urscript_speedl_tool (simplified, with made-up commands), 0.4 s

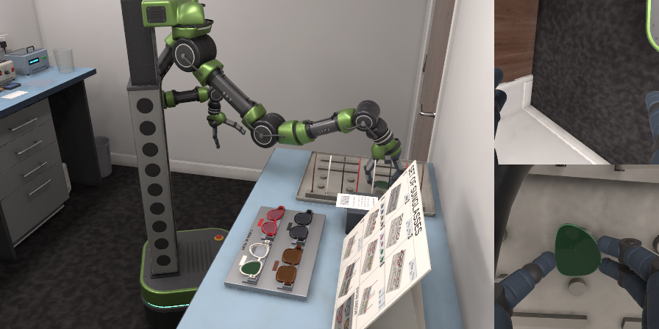R 422 709 1289, 0 100 -1, -99 0 11, 37, tips 0 -27 145, 12 27 146, -12 28 147. L -96 863 2029, 53 84 -9, -84 53 8, 126, tips 0 75 145, 12 -74 147, -12 -74 147. Base. Camera 1652, -1 44 90, 100 2 0

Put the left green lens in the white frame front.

right: speedl(in_tool([-0.075, -0.010, -0.027, 0.00, 0.00, 0.00]), a=5)
right: rq_move(210)
right: set_thumb([0.000, 0.000, 0.000])
right: set_index([0.000, 0.000, 0.000])
right: set_middle([0.000, 0.000, 0.000])
left: speedl(in_tool([0.000, 0.000, 0.000, 0.00, 0.00, 0.00]), a=5)
left: rq_move(0)
left: set_thumb([0.000, 0.000, 0.000])
left: set_index([0.000, 0.000, 0.000])
left: set_middle([0.000, 0.000, 0.000])
set_base([0.000, 0.000, 0.000])
